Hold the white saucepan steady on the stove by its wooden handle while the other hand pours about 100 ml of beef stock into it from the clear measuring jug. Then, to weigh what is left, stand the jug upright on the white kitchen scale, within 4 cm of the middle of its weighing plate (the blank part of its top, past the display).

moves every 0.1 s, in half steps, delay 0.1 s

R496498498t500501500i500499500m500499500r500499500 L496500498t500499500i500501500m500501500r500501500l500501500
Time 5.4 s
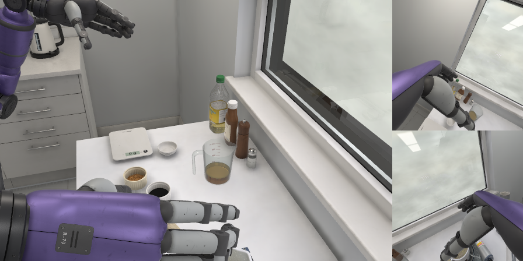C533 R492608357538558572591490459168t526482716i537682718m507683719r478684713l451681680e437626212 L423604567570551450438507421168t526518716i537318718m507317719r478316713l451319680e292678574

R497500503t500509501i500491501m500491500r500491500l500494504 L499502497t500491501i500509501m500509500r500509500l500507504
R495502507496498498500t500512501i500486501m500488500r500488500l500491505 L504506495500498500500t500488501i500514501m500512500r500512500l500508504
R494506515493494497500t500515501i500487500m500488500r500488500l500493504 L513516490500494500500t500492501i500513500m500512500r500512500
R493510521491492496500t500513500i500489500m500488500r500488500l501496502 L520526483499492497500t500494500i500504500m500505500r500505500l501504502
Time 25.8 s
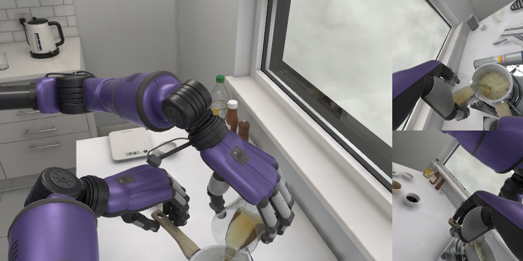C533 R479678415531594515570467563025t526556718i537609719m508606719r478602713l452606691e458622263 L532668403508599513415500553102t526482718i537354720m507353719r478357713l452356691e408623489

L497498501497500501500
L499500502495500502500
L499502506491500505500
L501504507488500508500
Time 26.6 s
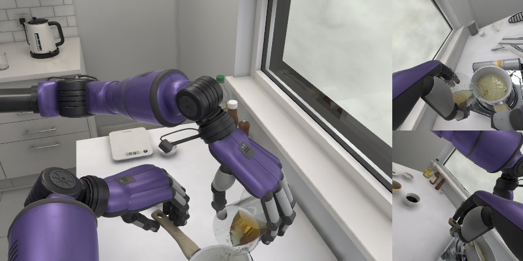C533 R479678415531594515570467563025t526556718i537609719m508606719r478602713l452606691e458622263 L533671404499600498416500554102t526482718i537354720m507353719r478357713l452356691e408627490

L502502505485500509500t501467496
L500498504489498506500
L498494504492498503500
Rt501506498i499496499 L497492503495498502500
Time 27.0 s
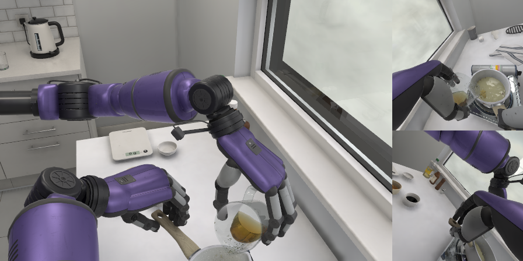C533 R479678415531594515570467563025t526556718i537609719m508606719r478602713l452606691e458622263 L533672405491599487416500554102t526482718i537354720m507353719r478357713l452356691e408629488

L497492501
L496492498
L496492498
L496492500501500498500
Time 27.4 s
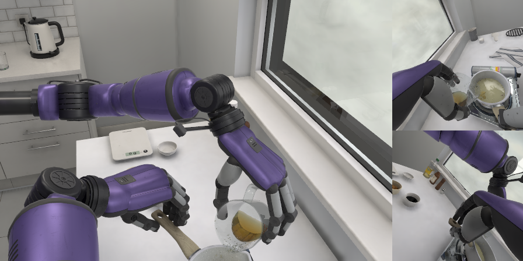C533 R479678416531594515570467563025t527556717i536609719m508606719r478602713l452606691e458622263 L533671405490598485415500553102t526482718i537354720m507353719r478357713l452356691e408629488

hold
hold
L496496498
Rt501503500i500498500m500499500 L496496498
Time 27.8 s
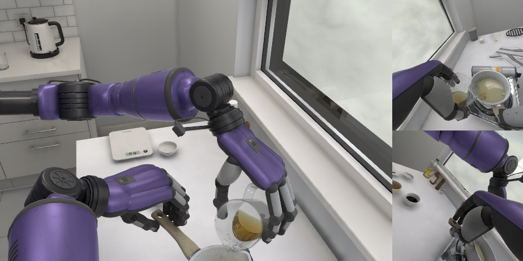C533 R479678416531594515570467563025t527556717i536609719m508606719r478602713l452606691e458622263 L533671405491598485415500553102t526482718i537354720m507353719r478357713l452356691e408629489

Rt499500500i500499500m500499500 L497494503497498501500
Rt500499500i500502500m500502500r500502500l500502500 L497494507494496504500
Rt500497500i500503500m500503500r500503500l500503500 L499492513490494504500
Rt500496500i500504500m500505500r500505500l500505500 L499492517486492507500
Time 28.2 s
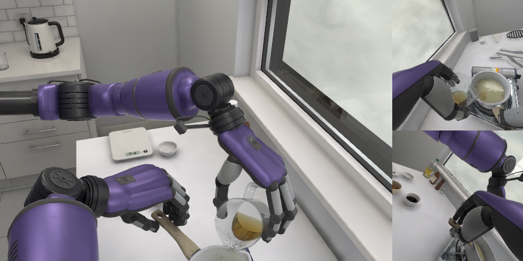C533 R479678415531594515570467563028t526554718i536610719m508607719r478603713l452607691e458622263 L533671406489598482415500552102t526482718i537354720m507353719r478357713l452356691e408630489

Rt500492500i500508500m500509500r500512500l500512500 L497490523482490507500
Rt500486500i500515500m500516500r500519500l500520500 L493492532478488510500
Rt500488500i500512500r500518500l501515500 L490492544476486511500e493518512
Rt500492500l500511500 L486492553471484512500e486526527
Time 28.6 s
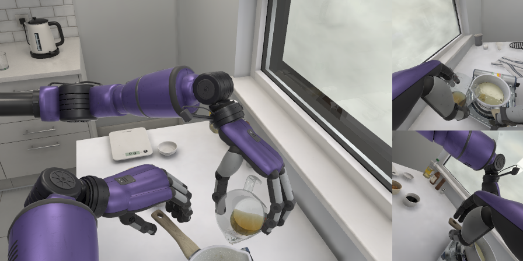C533 R479678415531594515570467563053t526543718i536622719m508621719r478620713l452624692e458622263 L533669410484593467411501545102t526482718i537354720m507353719r478357713l452356691e406633493

L479492559469484511500e481536535
R496494500 L475494565469482511500
R492488499 L471494573471482512500
R491478496m499501500 L466496579471482512500
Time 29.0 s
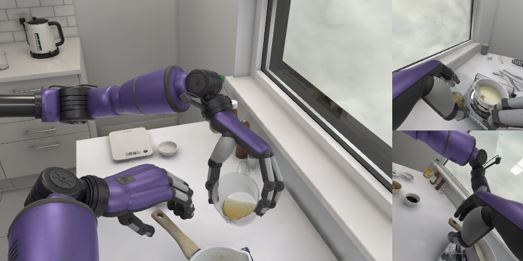C533 R479677415531594515570467563061t526538718i536626719m508625719r478627713l452631692e458622263 L529668422484582445405503532102t526482718i537354720m507353719r478357713l452356691e398643508

R487468495 L463496582472482510500
R482458492 L458500584472482510500
R475450487497500501500 L454500583475484509500e450546546
R469448480 L451502584480484507500e445540548
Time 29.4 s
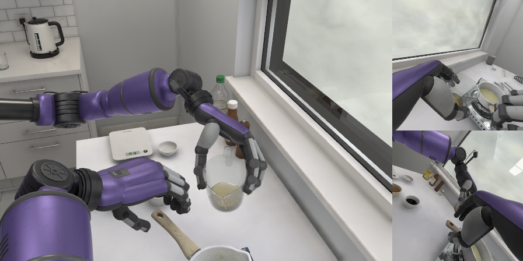C533 R476670414531594515570467563062t526538718i536626719m507626719r478627713l452631692e458619262 L522667439491569428401503516102t526482718i537354720m507353719r478357713l452356691e384658524

R463446474 L447504584482484506500e441536547
R457446469 L442504586487484505500
R452446464 L437506586490482504500
R454454465 L435508587492482503500
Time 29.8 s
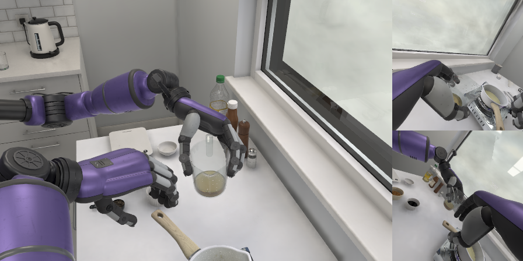C533 R468659408531594515570466563062t526538718i536626719m507626719r478627713l452631692e457612259 L511668456502559420400503500102t526482718i537354720m507353719r478357713l452356691e365668540

R461464468 L432510589495484502500
R471472477 L432508589496484500500
R480482485 L433510587496484500500e419508542
R488490493 L433512587495484502500
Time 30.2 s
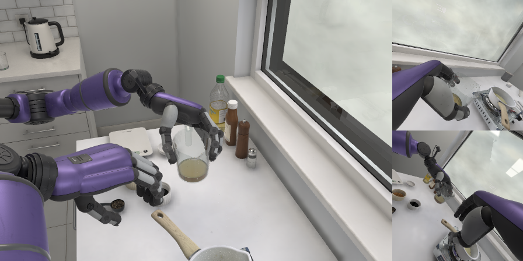C533 R461652402531594515570466563062t526538718i536626719m507626719r478627713l452631692e456606255 L498669475516556419402504483102t526482718i537354720m507353719r478357713l452356691e342674554

R493494497 L432510589495484502500
L432510589495484502500
L433510587495484502500
L433510587497484503500
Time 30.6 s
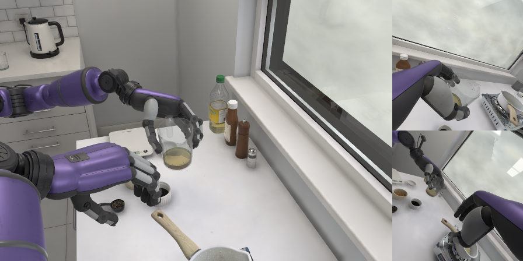C533 R460651402531594514570468564062t526538718i536626719m507626719r478627713l452631692e456605255 L484671494530553420406505467102t526482718i537354720m507353719r478357713l452356691e317673564

L433512587497484501500
L433510587496482500500e419470522
L430512588495482502500
L433512587497482503500
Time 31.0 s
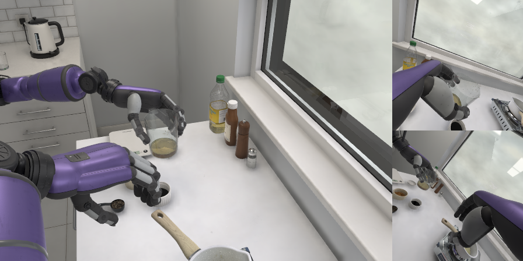C533 R460652402530594514570468564062t526538718i536626719m507626719r478627713l452631692e456605255 L471673512543549425412505453102t526482718i537354720m507353719r478357713l452356691e292665572

L438512580497484503500
L445512574497486503500
L450510568497488503500
L451510564498488504500
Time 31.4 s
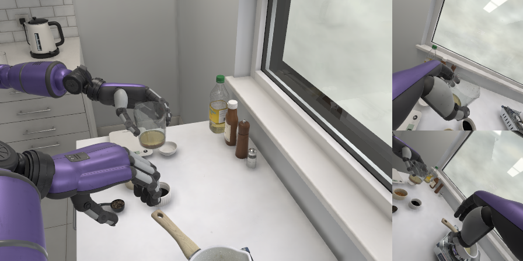C533 R460652402530594514570468564062t526538718i536626719m507626719r478627713l452631692e456605255 L460675528554546430419504441102t526482718i537354720m507353719r478357713l452356691e271650576

L451508560498488504500e476432510
L461504546501490503500e494440508
L473502534t502467497m501510499r500505499
L478504521502496505500
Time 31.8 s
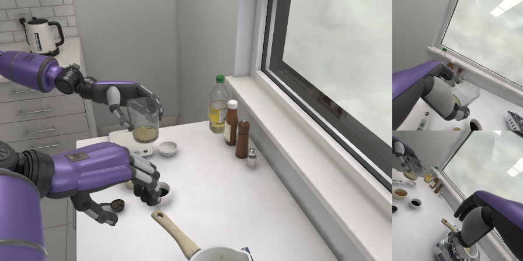C533 R460651402531594514570468564062t526538718i536626719m507626719r478627713l452631692e456605256 L453676537558545433423503436102t526482718i537354720m507353719r478358713l452356691e262627579

L478500517e506514501
L475496513502496501500e504514500
L475494509500496500500e504516500
L473498506
